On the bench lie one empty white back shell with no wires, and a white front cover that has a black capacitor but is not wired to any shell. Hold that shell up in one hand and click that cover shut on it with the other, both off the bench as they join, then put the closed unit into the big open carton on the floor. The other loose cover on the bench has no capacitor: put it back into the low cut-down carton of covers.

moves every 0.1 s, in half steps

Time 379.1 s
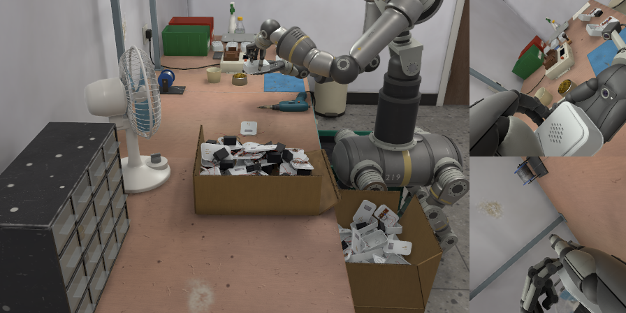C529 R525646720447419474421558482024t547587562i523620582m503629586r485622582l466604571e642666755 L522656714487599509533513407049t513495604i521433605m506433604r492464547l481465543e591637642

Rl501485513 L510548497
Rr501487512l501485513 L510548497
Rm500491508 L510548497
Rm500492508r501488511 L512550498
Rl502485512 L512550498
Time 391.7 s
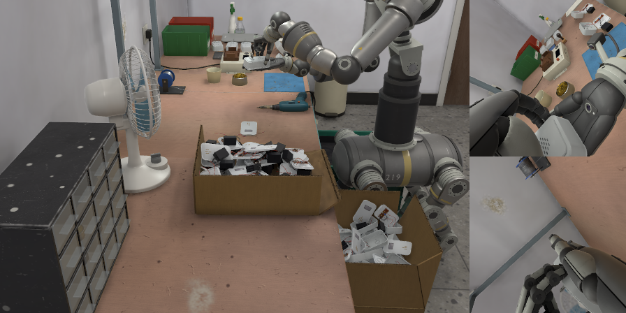C529 R525642719449417477419555479025t547587562i523620581m503630584r485623580l466604570e642666754 L528651716480598502532509406049t512494604i519432605m505432605r491465547l482465543e592637639

Rr500498502 L502534499
Rm500499501r500498503 L504538501
Rm500498502 L504540499
Rr500497504l500497504 L504540499
Rm500498502 L504540499
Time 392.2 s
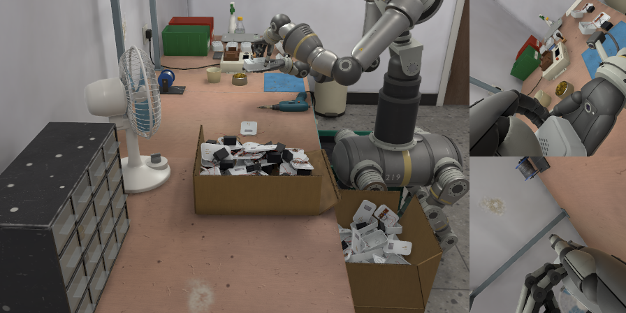C529 R525644720449417476420556479025t547587562i523620581m504630585r485623581l466605569e642666754 L528653716479598503532509406049t511495604i519433605m505433604r491465547l482465543e593638639

Rm500498502l500496505 L504540499t505455487m500520495r500499500
Rm500499501l500495506 L504542499
Rm500497502r499497503 L504544499
Rm500498501l500495506 L504544499
Rm499497502 L503544497
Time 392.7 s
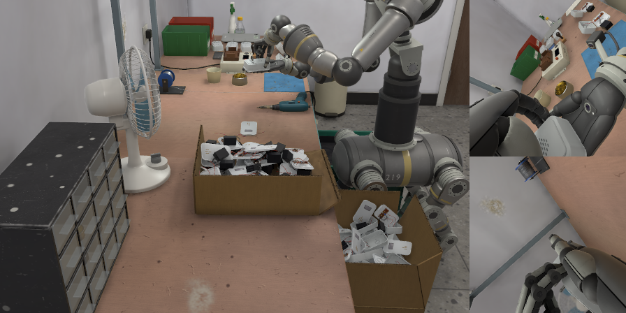C529 R525645720449418476420556480025t547587562i523620581m504629586r485622582l467604570e642666754 L528654716479598503532510406049t511495604i519433605m505433604r491464547l482465543e593638640

Rm499499500l500494506 L503546497
Rm499498501l500493507
Rm499499499l500494506 L503546497496500495500
Rm499499499l500495505 L503546497
Rm499501497l500494506 L503548497
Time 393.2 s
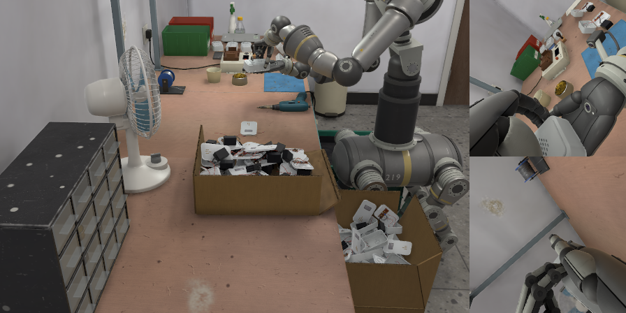C529 R525645720449418476420556480025t547587562i523620581m504629585r485622581l467604570e642666754 L528654716479598503532510406049t511495604i519434605m505433604r491464547l482465543e594638640

Rm499500497r499497503
Rm499501496 L503548497
Rm500502495
Rm500500496
Rm500499503l500492508
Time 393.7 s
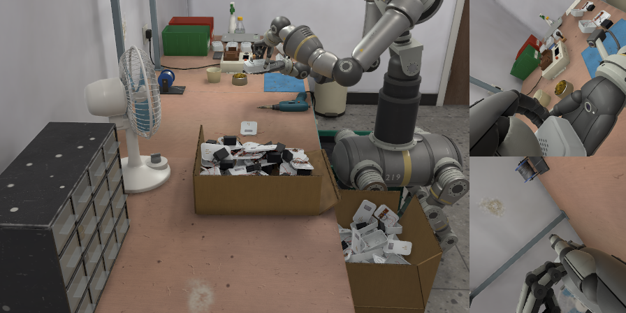C529 R525645720449418475420556480026t547587562i523621581m503631580r485623579l466605569e642666754 L528655716479598503532510406049t511495604i519434605m505433604r491464547l482465543e594639640

hold
Rm500498505r500495506
L500500500500500500500t505456488i499520496m500519495
Rm501499502r500494507 L501510497499500498500t505459490i499519497m500518496
Rm501499502r500495506l500492508 L503536497496502495500t504460491i499518497m500517496
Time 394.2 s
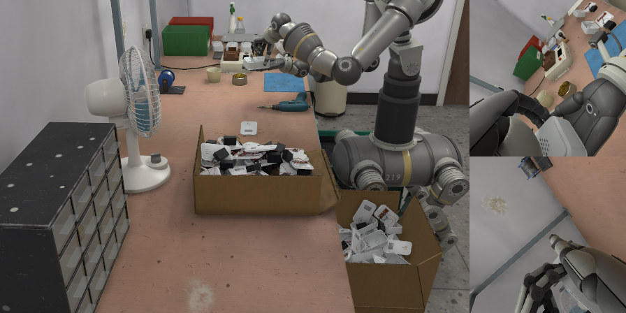C529 R525643720450417476419555480025t547587562i523620581m503630585r485622582l466603571e641666754 L528652716478597503533511406049t511496604i519434605m505433604r491464547l482465543e593638640

Rm500499501 L505538496t504462491i499517497m500516496
L503520495t504463492
Rr500495505l501492508 L503510495i500516498m500515497
Rr500496503l501492508 L503506495t504464493
L501502496t504465493
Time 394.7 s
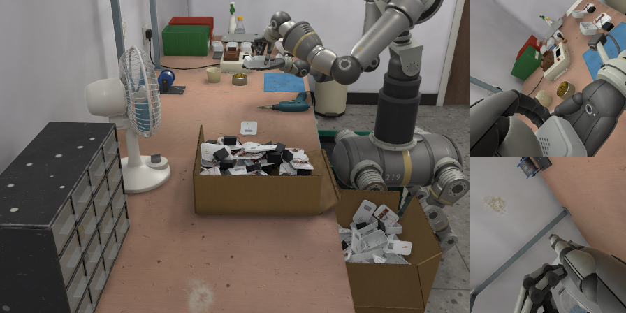C529 R525642719450417477419555479024t547587562i523620581m503628586r485619585l467601574e641666754 L528650716479598502532509406050t511495604i520433605m505433605r491464547l482465543e592637639

Rl500494506 L501498496
Rr500499501 L501498496
Rr500503498l500497503 L499502498
Rr500504497 L499502498499500498500
Rr500504496l501498501 L499502498
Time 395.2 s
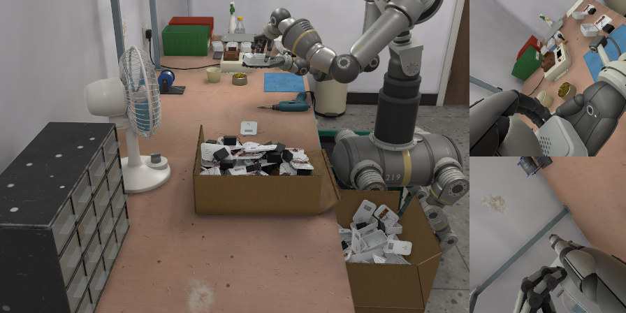C529 R525640719450417478419555478024t547587562i523620581m503628586r485620584l466599576e641666754 L528648715480598502532508406050t512495604i520432605m505433605r491464547l482465543e591636639

Rl501499501 L499500498
Rl501499500 L499498498t502466494
Rl501498502 L499494498
Rl501499501 L501490497
Rl500501500 L499486498
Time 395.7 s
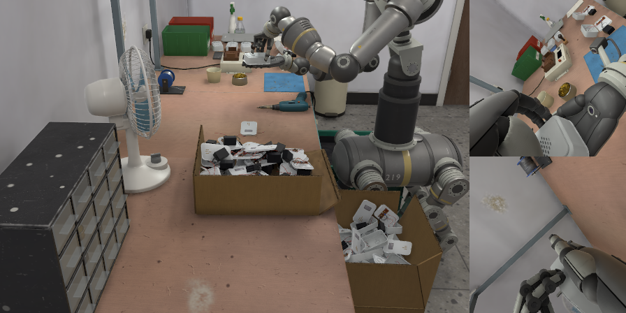C529 R525640719449417478419555478024t547587562i523620581m503628586r485622582l467599576e641666754 L528646715481598502532508406050t512495604i520432605m505432605r491464547l482465543e591635639

Rl500501500 L500486500
Rl500502497 L500490500
Rl499503496
Rl500502497
hold
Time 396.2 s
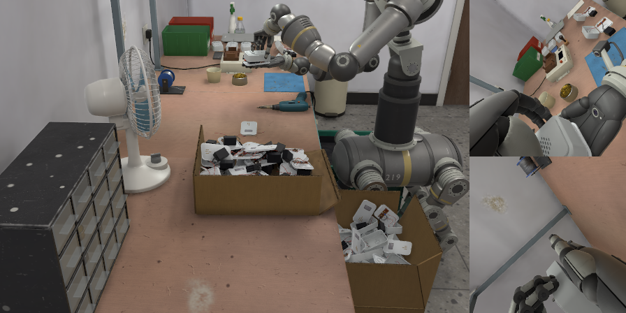C529 R525640719449417478419555478024t547587562i523620581m503629586r485622582l467601574e641666754 L528644715481598502532508406050t512495604i520433606m505432605r491464547l482465543e590634639

hold
Rl499502497 L500494500
L500484500
L502470499
L503460495500502500500
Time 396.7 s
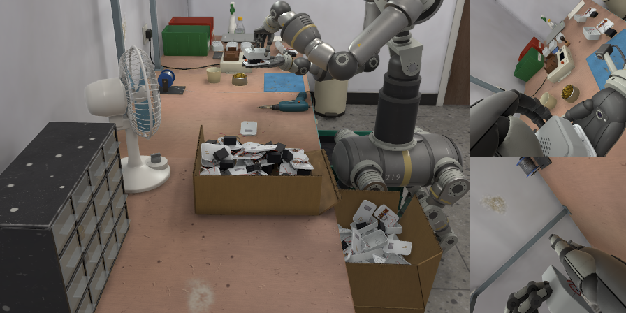C529 R525640719449417478420555478024t547587562i523620581m503629586r485622582l467601574e641666754 L528641715481598502532508406050t512495604i520433606m505432605r491464547l482465543e589633639

L505464477500508500500
L509474457499516498500
L516486432497526499500
L521496414497532499500
L524504404497536499500
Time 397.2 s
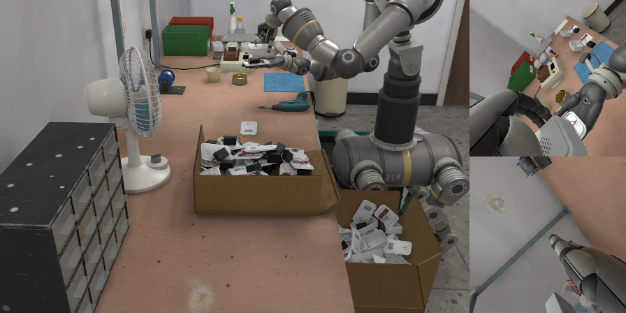C529 R525640719449417478420555478024t547587562i523620581m503629586r485622582l467601574e641666754 L532635700482598504514506401050t512495604i520433606m505432605r491464547l482465543e591628629

L523504402497536499500
L525512406497536497500
L529524413497536497500
L531540421497538499500
L533554426497538499500
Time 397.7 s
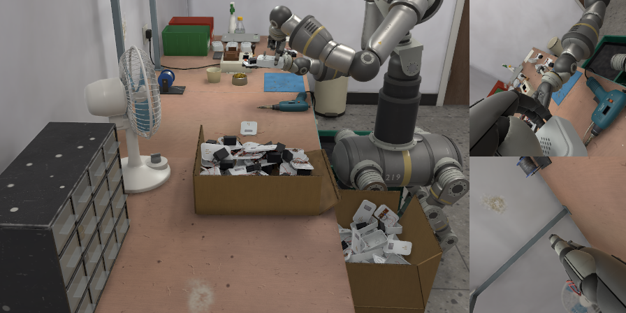C529 R525640719449417477420555478024t547587562i523620581m503629586r485622582l467601574e641666754 L540640675485599508479504402050t512495604i520433606m505432605r491464547l482465543e601626615

L535564432497536497500
L534568435496536499500
L531572440496534499500
L527574447497530499500
L520584464497520499500
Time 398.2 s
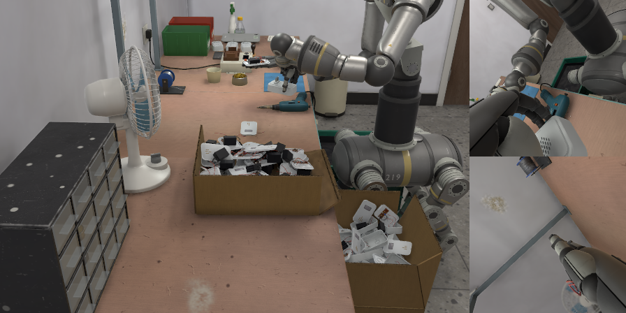C529 R525640719449417478420555478024t547587562i523620581m503629586r485622582l467601574e641666754 L549660658490599509448503414050t512495604i520433606m505432605r491464547l482465543e610628610

L512594479498512501500
L506598492500506500500
L501596497
L501580502
L501562502
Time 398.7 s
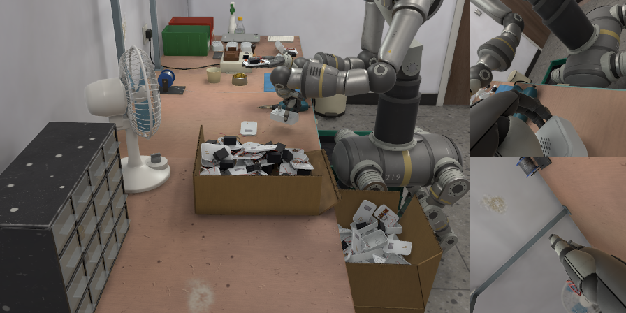C529 R525640719449417478420555478024t547587562i523620581m503629586r485622582l467601574e641666754 L551685655491599510444503417050t512495604i520433606m505432605r491464547l482465543e613635614

L498540501
L500526500
L500516500
L500510500
L500504500
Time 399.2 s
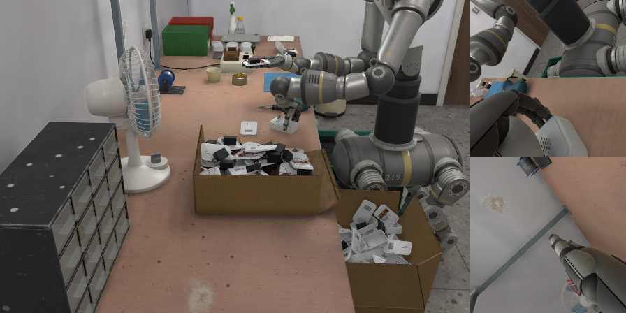C529 R525640719449417478420555478024t547587562i523620581m503629586r485622582l467601574e641666754 L550692655490599509444502417050t512495604i520433606m505432605r491464547l482465543e613637616

hold
L500500500
hold
Lt503471495i498514497m499514496
Lt501488500i499506500m500506499
Lt500501500i501500500m501500500
Li501499500m500499500
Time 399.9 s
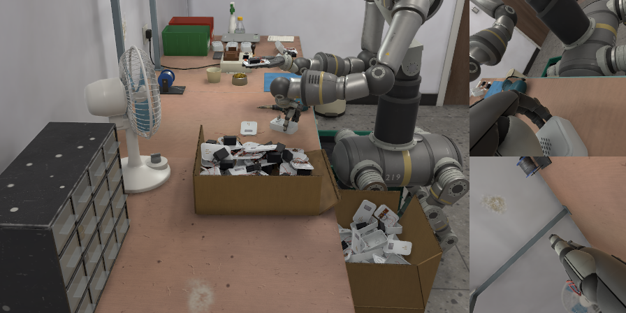C529 R525640719449417478420555478024t547587562i523620581m503629586r485622582l467601574e641666754 L550693655490599509444502417052t512497604i520432606m506432605r491464547l482465543e613637616

Lm500499500
Lt500499500i500499500m500499500
Lt500501500i500498500m500498500
Lt500504500i499493500m500493500r500500501l500500501
Lt500506500i499491500m500491500r500502503l500501503
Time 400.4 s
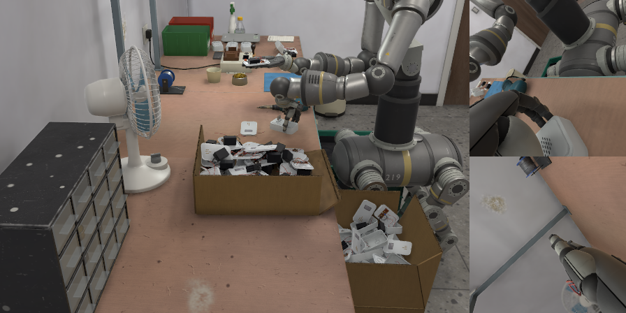C529 R525640719449417478420555478024t547587562i523620581m503629586r485622582l467601574e641666754 L550693655490599509444502417061t512500604i520426606m506426605r491464548l481465543e613637616

Lt501507500i499490500m500490500r500503504l501503504
Lt501506500i500491500m500491500r500500504l500501503
Lt500503500r500500503l501502503
Lr500500502
Lt500499500r500500502l501501502
Lr500500502
hold
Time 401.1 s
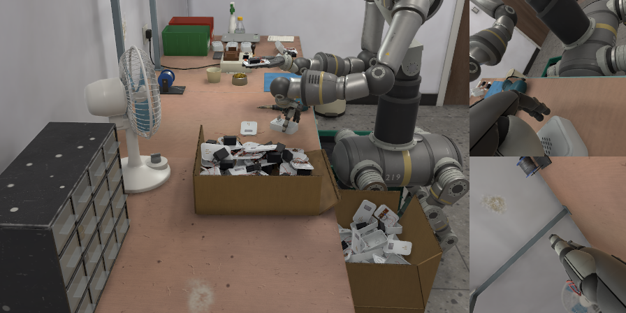C529 R525640719449417478420555478024t547587562i523620581m503629586r485622582l467601574e641666754 L550693655490599509444502417077t513506604i520415606m506416605r492466554l482468549e613637616

Ll500499501
L500494500r500500501
L500484500
L500472500
L500462500
L500460500500492500500
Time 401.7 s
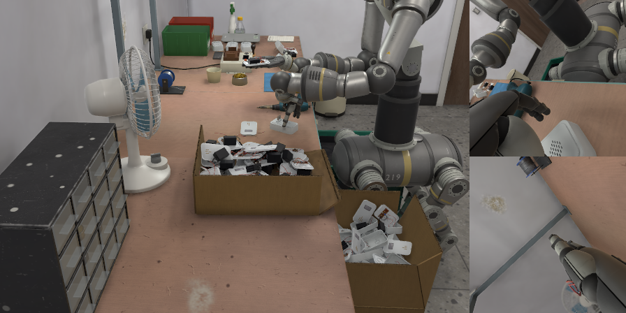C529 R525640719449417478419555478024t547587562i523620581m503629586r485622582l467601574e641666754 L550687655490599509444502417077t513506604i520415606m506416605r492466555l482467550e613635614

L498464501500482500500
L498474501499466498500
L497486503499450498500
L497496503502438499500
L495500504502434499500
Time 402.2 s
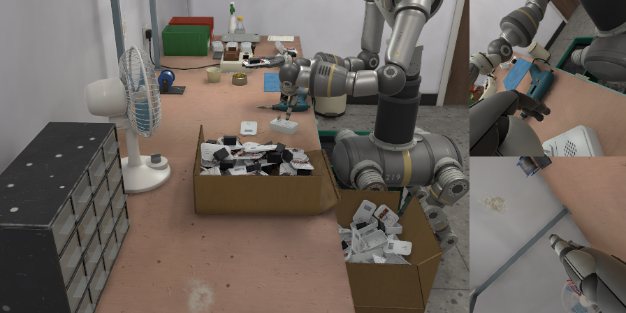C529 R525640719449417478420555478024t547587562i523620581m503629586r485622582l467601574e641666754 L550681656488599505479503402077t513506604i520415606m506416605r492466555l482467550e621635609

L494500502500432500500
L495500504500432500500
L495500504502432499500
L495500504502432499500
L494500502501430497500
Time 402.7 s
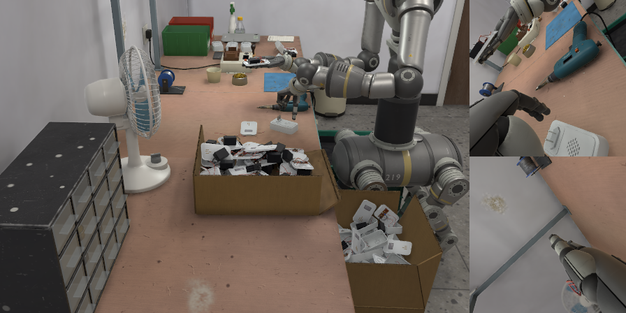C529 R525640719449417478419555478024t547587562i523620581m503629586r485622582l467601574e641666754 L548681656488599498543503410077t513506604i520415606m506416605r492466555l482467550e633636606

L494502502501430497500
L495502504502432499500
L493500504500432500500
L492500502500430500500
L492500502500430500500
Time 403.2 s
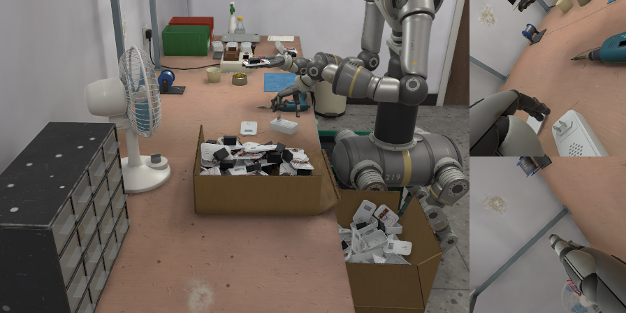C529 R525640719449417478420555478024t547587562i523620581m503629586r485622582l467601574e641666754 L546681657492599492589503455077t513506604i520415606m506416605r492466555l482467550e639646614

L494500502500430500500
L494500502500430500500
L494502502500432500500
L492500502500432500500
L492500502500432500500
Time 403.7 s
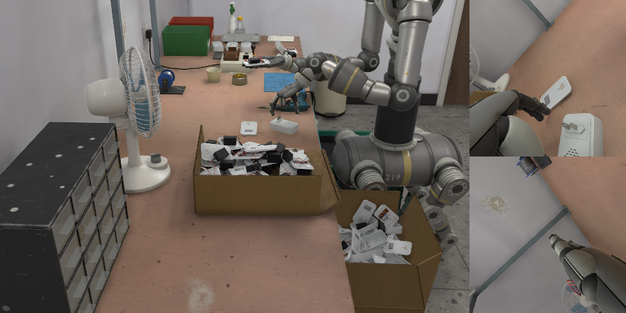C529 R525640719449417478420555478024t547587562i523620581m503629586r485622582l467601574e641666754 L545681658499600490598503520077t513506604i520415606m506416605r492466555l482467550e638659635

L492500502499432503500
L494502502498432501500
L494502502500434500500e461508563
L494506502500442500500e460498534
L496510499500456500500
